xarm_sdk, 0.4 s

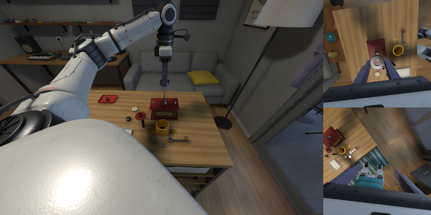R 370 -40 435, 0 0 -100, 0 -100 0, 128. L 481 418 237, 0 1 -100, -70 -72 0, 49. Base. Head 47 42. Camera 127 61 505, 51 54 -67, 73 -68 0
right.set_servo_cartesian([370.1, -40.3, 434.7, 180.0, 0.0, 0.0])
right.set_gripper_position(850)
left.set_servo_cartesian([480.5, 418.3, 237.2, -179.8, 0.2, -44.3])
left.set_gripper_position(329)
base.move(0.0, 0.0, 0.0)
head.move(47.0, 42.0)

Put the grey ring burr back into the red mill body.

right.set_servo_cartesian([369.9, -39.8, 434.9, 180.0, 0.0, 0.0])
left.set_servo_cartesian([480.7, 416.7, 163.6, -180.0, 0.0, -44.2])
left.set_gripper_position(262)
base.move(0.0, 0.1, 0.0)
